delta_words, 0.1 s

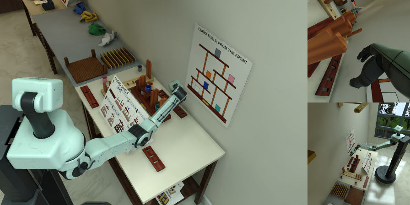R 204 1161 1211, 39 85 36, -38 -21 90, 80, tips 20 7 149, 31 106 150, 8 106 150, -13 48 80. Base. Camera 2111, 3 72 70, 100 -4 0

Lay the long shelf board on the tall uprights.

R right 4 down 7 near 1 tipaway 1 tipright 1 open 1t500500500i500500500r500500500
